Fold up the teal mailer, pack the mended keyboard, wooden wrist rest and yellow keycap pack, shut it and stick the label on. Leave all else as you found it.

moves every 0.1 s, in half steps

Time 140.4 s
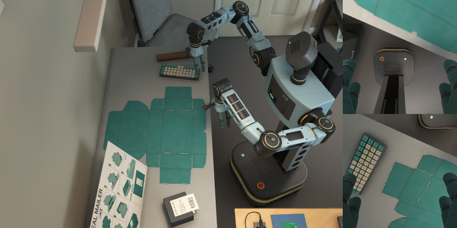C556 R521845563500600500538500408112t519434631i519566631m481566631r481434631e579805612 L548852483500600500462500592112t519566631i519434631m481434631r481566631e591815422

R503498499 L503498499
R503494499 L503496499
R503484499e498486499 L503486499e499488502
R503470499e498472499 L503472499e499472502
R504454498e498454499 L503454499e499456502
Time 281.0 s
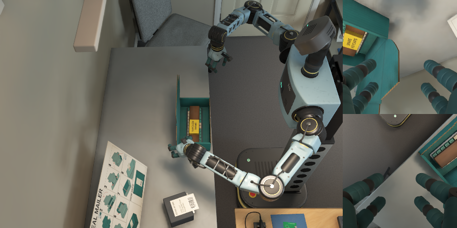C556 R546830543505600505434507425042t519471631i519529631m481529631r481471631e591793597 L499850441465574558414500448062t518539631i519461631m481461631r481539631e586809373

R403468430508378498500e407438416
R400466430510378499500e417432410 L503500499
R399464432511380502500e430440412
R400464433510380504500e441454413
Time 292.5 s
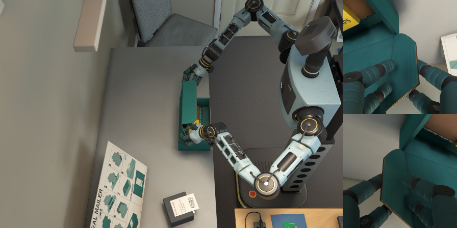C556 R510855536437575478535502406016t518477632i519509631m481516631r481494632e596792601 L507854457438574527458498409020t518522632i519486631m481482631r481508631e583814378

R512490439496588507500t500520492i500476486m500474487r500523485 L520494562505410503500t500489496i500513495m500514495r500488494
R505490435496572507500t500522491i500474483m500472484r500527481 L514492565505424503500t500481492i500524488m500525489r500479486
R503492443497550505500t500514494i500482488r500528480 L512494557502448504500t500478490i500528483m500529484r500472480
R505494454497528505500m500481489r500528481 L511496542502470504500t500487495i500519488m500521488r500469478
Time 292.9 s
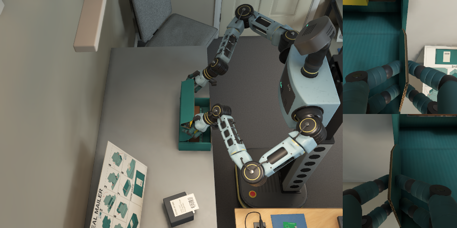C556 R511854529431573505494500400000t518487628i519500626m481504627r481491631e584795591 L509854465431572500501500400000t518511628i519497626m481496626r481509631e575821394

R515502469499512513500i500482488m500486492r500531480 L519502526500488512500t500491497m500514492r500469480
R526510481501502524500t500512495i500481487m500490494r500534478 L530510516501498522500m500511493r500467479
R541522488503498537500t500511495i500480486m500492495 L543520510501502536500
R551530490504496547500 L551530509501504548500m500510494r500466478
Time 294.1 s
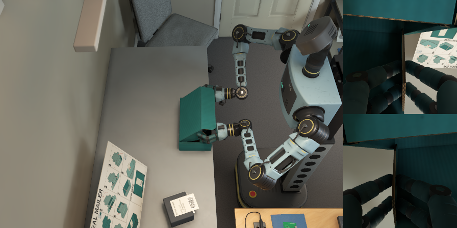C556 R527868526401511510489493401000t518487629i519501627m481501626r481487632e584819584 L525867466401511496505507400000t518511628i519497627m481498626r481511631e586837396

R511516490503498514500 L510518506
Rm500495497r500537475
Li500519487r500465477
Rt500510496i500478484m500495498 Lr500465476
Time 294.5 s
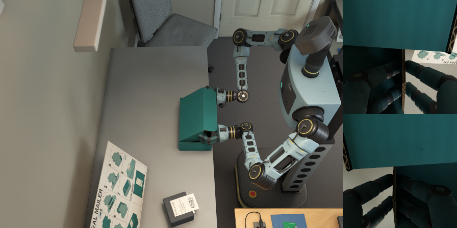C556 R528870526401505510490492401000t519487629i519501627m481501626r481487632e586822583 L526869466400505496504508400000t518511628i519498627m481498626r481511631e587838397

R503502492
hold
Rt500509496i500480486m500496499r500535478
Rt500504498i500490494m500498499r500517492 Li500519486
R504502493t500499500i500501500m500501500r500499500 Lt500492497m500508496
R511502493506498499500t500498500i500503500m500503500r500498500 Lr500464475
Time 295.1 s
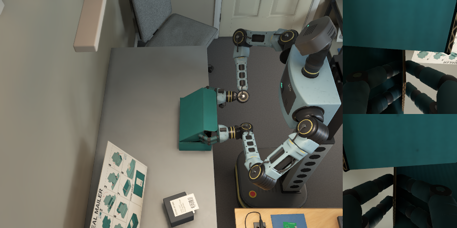C556 R528870525401505509491492401000t519485629i519502628m481501626r481483633e586822583 L526869466400505496504508400000t518512629i519498627m481497626r481510631e587838397

R520502498506498499500t500496500i500504500m500505500r500497499 Lt500493497
R538500507507496497500t500494500i500514501m500512502r500497498e521506515 Lm500510495
R557500514508496498500t500492501i500514502m500513503e535510527
R562500536508494495500t500492502i500513503m500512504r500501497 Lr500466475
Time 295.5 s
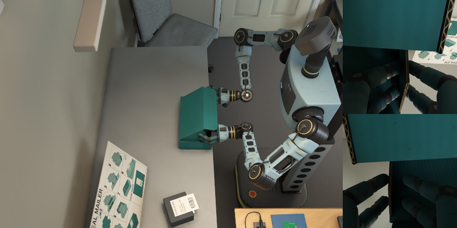C556 R534870526400506507493495400020t519477630i519514629m481512628r481477632e588823585 L526869466400505497503507400000t518512629i519498626m481495627r481508630e587838397

R555500563508494491500t500494502i500508503m500510504r500503498 Lm500512494
R530496592507494478500t500503500i500496500m500497500r500509497 Lr500466474
R504488611505494465500t500513497i500486495m500486495r500518494
R475468605504496448500t500501500i500502500m500503500r500499501 Lr500467475
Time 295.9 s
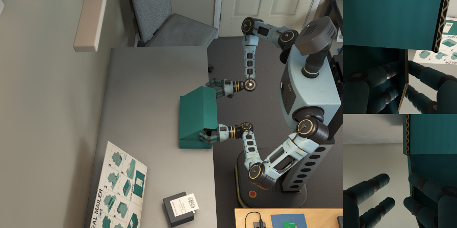C556 R538869539402518503497499400026t519482630i519524632m481510628r481488628e598816596 L526869467400505498503508400000t518511628i519497626m481493627r481506630e587838397

R451444585501500430500t500500501i500501500r500495502 Lt501493498m500514493r500466472
R440418554499502419500t500498502i500490498 Lt501495499i500522485m500517491r500466472
R441402522496502415500i500477496 Lt500496499i500523484
R444392491494500416500t500501500i500466495m500502501 Li500523485m500518491r500468474
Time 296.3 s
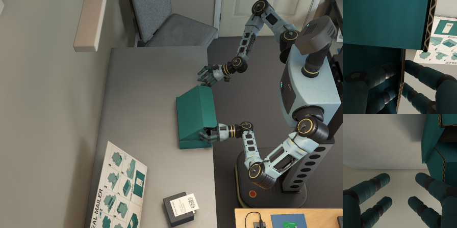C556 R529860549418557505495502400028t519480632i519524632m481520631r481481631e610799606 L526869467400505497503508400000t518510629i519496627m481492627r481505630e586838398

R450390459492498415500i500489498 Li500523484r500469476
R448402432492496419500i500499500
R446428402494496430500 Lr500469475
R443458377496496446500i500503501
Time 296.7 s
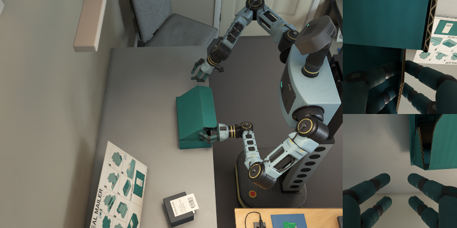C556 R521847540448585502496500400023t519480631i519519631m481520631r481480631e597790601 L526869467400506497503508400000t518510629i519496627m481493627r481506630e587838398

R442484360498498458500
R448502361499498468500
R466514377498500477500
R488522403500500486500
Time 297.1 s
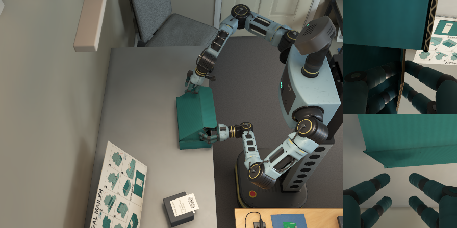C556 R513847520464593501497500400024t519480631i519520631m481520631r481480631e577787584 L526869467400506497503508400000t518510629i519496627m481493627r481506630e587838398

R511526429
R524526451
R527522468
R523516479
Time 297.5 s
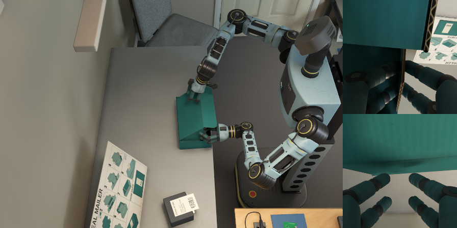C556 R516851512466594501497500400024t519480631i519520631m481520631r481480631e572789577 L526869467400506497503508400000t518510629i519496627m481493627r481506630e587838398

Li500523483
hold
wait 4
R502498497
R500498496
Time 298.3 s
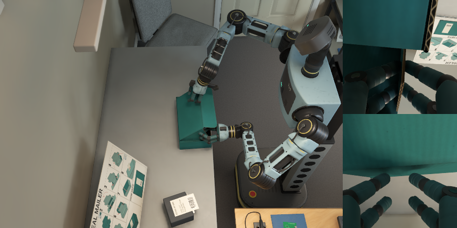C556 R517852511466594501497500400024t519480631i519520631m481520631r481480631e572790577 L526869467400506497503508400000t518510629i519496627m481493627r481506630e587838398

hold
hold
R502498497
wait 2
L501504494t500498499i500514491m500510495r500481488
L505504496t500499500i500501499m500501500r500498499
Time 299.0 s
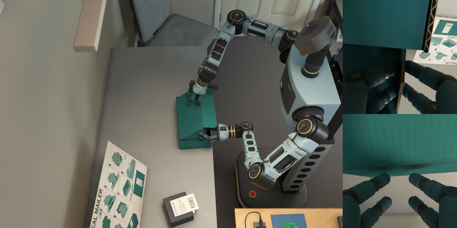C556 R517852511466594501497500400024t519480631i519520631m481520631r481480631e572790576 L526869467400505497503508400000t518511629i519496627m481492627r481506630e587838398

L512504496496498500500t500502500i500498500m500498500r500502500
L524502499t500504500i500496500m500496500r500504500
L546500503493494500500t500507501i500493501m500494501r500510500
L564498503493492500500i500489502m500491502r500512500e510514511
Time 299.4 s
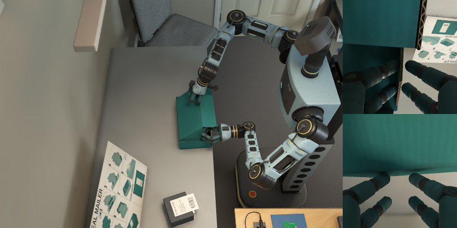C556 R517852510466594501497500400024t519480631i519520631m481520631r481480631e572790576 L530870467400506496505505400009t518516629i519490628m481487628r481512630e587839398

L567498480492494495500t500504502i500490503m500493503r500509501
L556498452493496489500t500503501i500492503m500495502r500505501
R503500499 L530494415495498478500
L503486393496500465500m500498501
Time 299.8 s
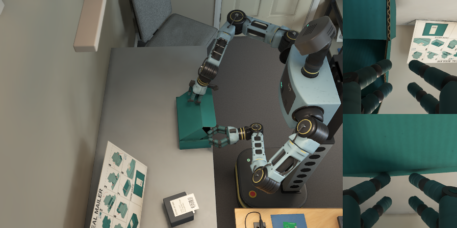C556 R517852511466594501497500400024t518480631i519520631m481520631r481480631e572790576 L538869459401513494507501400022t518519631i519481631m481481630r481519631e590839393

L474464399499500445500r500501500e512412387
L454440422502500428500i500499500e497396404
L455418458505500413500e476394433
Rt500501500 L470406488506502407500e460404470
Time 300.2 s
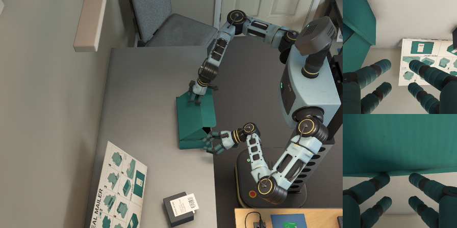C556 R517852510466594501497500400024t518479631i519520631m481520631r481480631e572789576 L531862447413549493507499400023t518520631i519480631m481480631r481520631e591824377

L498404522507502405500
L521408549507502410500
L537426584506504423500
L542446614505504439500
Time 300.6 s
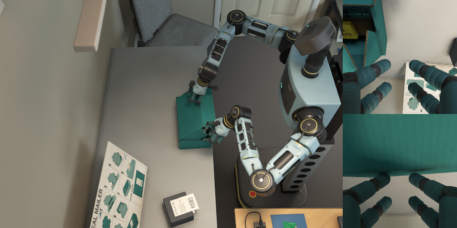C556 R517852510466594501497500400024t518480631i519520631m481520631r481480631e572790576 L534849455444583497506500400023t518520631i519480631m481480631r481520631e581815380

L544468636503502454500e415498633
Rt501501499 L543484642501500465500e421482637
R502502504498498499500 L534502630500500477500e437468619
R502506504498496499500 L525520607501500484500e456468593
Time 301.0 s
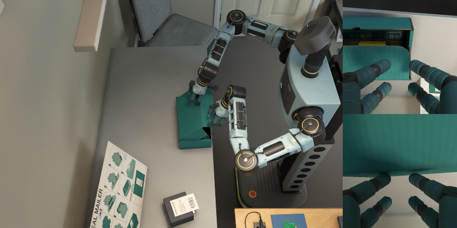C556 R516852511466594501498500400023t519481630i519520631m481520631r481480631e572790576 L540848476460592497506499400023t518520631i519480631m481480631r481520631e568813401

R503508507500494500500 L513540577501500494500
R503510507500492500500 L505556553501500503500
R502512508500492500500t500498501 L500570531501500513500
R502514508500492500500 L498576515500500519500
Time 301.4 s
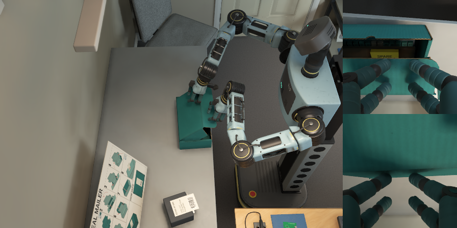C556 R517854512466594499502500400022t519481630i519520631m481520631r481480631e572790578 L540856484459591497506499400023t518520631i519481631m481480631r481520631e565812410

R505514508499492502500 L500578504500500519500
R507514507499492502500t500498501 L503578499499502516500
R510518506t500499500e505502508 L503570499500502512500
R514524504 L503562499
